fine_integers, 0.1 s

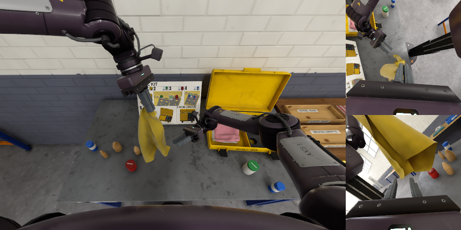R 424 -22 215, -55 83 0, 64 42 -65, 32. L 420 73 472, -34 -31 -89, -92 31 24, 2. Base. Head 0 52. Camera 133 0 798, 62 0 -79, 0 -100 0
42383,-2157,21537,-11797,-10434,-2221,3241,42001,7313,47184,16128,-21180,637,198,0,0,0,-3,8990

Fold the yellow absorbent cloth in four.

41868,-1461,21431,-11797,-10435,-2219,3241,41990,7297,47196,16118,-21192,620,0,1,-19,-1,0,8989
